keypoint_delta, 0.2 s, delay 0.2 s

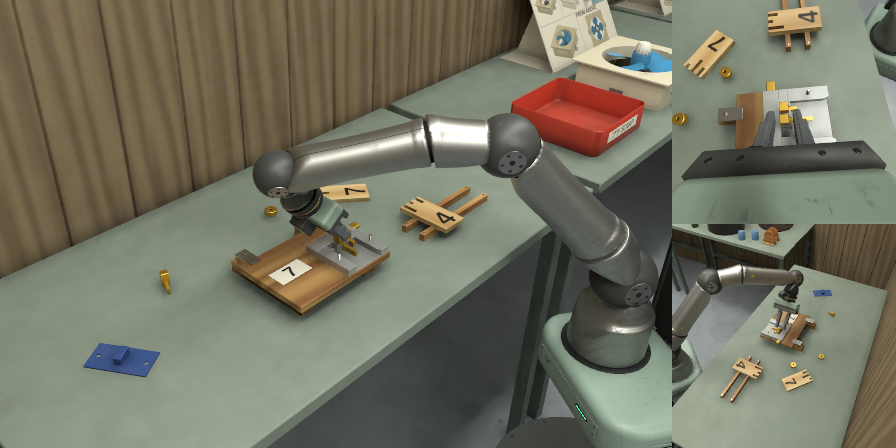R 3 742 1115, 43 78 45, 72 0 -70, 25. Base. Camera 1641, 0 55 84, 100 0 0

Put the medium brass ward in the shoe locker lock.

R500493500492501507508501492 B500500500
